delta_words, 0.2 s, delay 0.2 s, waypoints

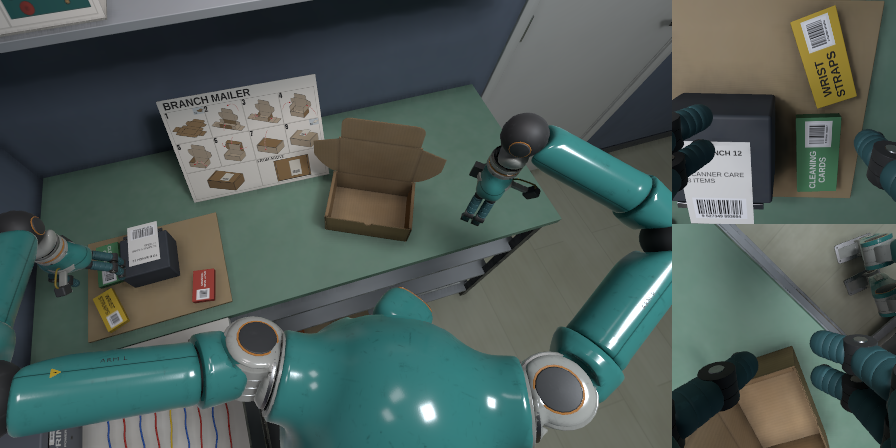R 316 694 402, 0 100 -1, -44 0 -90, 31, tips 0 -24 145, 12 23 147, -12 24 147. L -527 794 272, 1 100 1, -96 1 -26, 84, tips 0 51 146, 12 -50 147, -12 -50 146. Base. Camera 959, 1 89 46, 100 -1 0

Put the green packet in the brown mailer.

R left 1 down 1 away 1 tipaway 0 open 1t500501500i500500500m500500500 L left 48 up 1 near 25 ccw 1 tipleft 1 open 1t500499500i500500500m500500500 B500500500
